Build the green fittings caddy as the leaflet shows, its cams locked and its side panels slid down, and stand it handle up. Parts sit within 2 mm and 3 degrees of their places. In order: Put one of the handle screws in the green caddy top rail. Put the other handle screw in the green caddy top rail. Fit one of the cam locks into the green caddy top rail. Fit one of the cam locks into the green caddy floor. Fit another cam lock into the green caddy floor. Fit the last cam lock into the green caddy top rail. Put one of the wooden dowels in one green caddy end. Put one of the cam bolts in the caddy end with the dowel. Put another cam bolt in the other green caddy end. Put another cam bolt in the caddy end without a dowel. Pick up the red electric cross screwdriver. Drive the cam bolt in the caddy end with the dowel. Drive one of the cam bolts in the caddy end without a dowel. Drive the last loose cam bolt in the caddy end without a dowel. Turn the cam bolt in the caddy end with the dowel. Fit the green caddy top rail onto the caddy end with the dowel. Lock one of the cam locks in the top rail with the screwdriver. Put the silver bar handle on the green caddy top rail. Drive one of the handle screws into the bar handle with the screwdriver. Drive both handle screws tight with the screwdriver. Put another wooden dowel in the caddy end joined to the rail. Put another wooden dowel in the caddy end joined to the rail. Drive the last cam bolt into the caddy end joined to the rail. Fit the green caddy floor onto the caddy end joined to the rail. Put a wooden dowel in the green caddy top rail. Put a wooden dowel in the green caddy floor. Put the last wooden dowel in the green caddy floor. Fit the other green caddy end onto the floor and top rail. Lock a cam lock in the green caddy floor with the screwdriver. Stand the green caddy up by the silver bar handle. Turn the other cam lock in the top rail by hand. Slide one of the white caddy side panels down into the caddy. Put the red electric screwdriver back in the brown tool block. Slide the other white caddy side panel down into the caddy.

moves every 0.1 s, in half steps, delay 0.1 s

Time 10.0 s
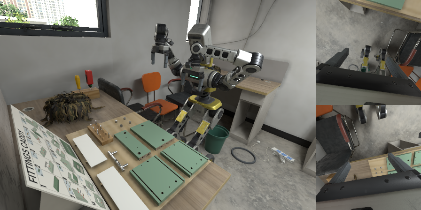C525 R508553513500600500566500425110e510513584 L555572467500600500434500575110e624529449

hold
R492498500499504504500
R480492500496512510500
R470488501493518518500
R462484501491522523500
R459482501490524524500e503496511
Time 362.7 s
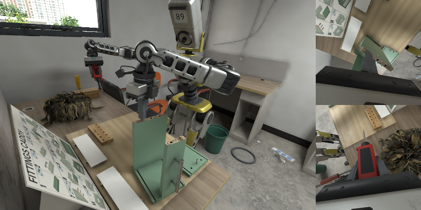C525 R408574502527584452412501452042e448544572 L492567368497600500556502583000e561534382

L440522550503486511500e472510511
L427552560506484514500e470528510
L429556561507484516500
L430558563507484516500
L429558561506484514500
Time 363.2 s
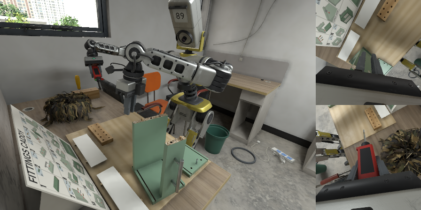C525 R408574502527584452412501452042e449544572 L477572381487599502546504589017e554535384

L427558560506484514500
L429558559506484514500
L429560559507484516500
L429558559507484516500e464530529
L429558561506484514500
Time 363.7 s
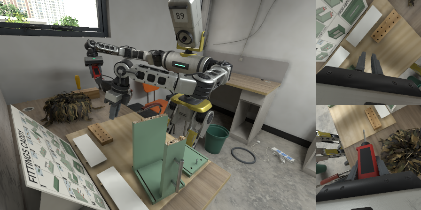C525 R408574502527584452412501452042e449543572 L458588397474596505531504595017e543546391

L427556560504484516500
L429558559504484516500
L430558557506482514500
L429556559506484514500
L433554554504486516500
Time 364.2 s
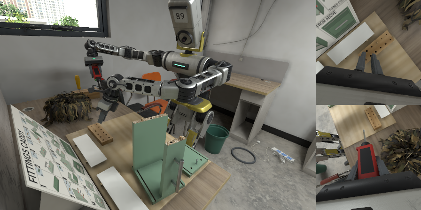C525 R408574502527584452412501452042e449544572 L438603414461592504515502599017e532554403

L451550539503488511500
L473542521501492507500
L489524506
L497508500
hold
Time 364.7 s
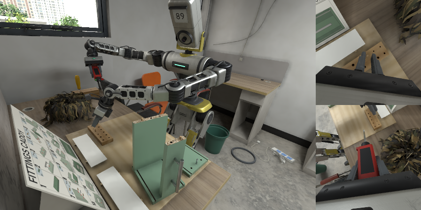C525 R408574502527584452412501452042e449544572 L427615423453588503506500600017e525561416

hold
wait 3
L501518499
L501534499
L501536501
L501528501
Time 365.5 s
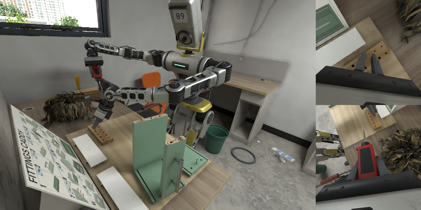C525 R408574502527584452412501452042e449544572 L427619422453588503506500600017e525562417

L501516499
hold
L500502500
L500500500501500499483
hold
